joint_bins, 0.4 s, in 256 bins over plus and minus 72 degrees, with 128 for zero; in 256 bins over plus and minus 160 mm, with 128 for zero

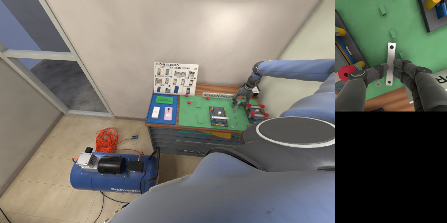R joints 50 86 -83 72 -58 6 51, 475 -944 43, 0 0 -100, 89 47 0, 9, tips 0 -17 177, 15 15 178, -15 15 178. Torso joints 930. Base. Head -28 52. Camera 121 -48 879, 54 -28 -79, -47 -88 -1

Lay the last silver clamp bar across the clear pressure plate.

128 128 128 128 128 128 128 12 128 130 128 128 126 128 128 127 128 128 128 128 128 128 128
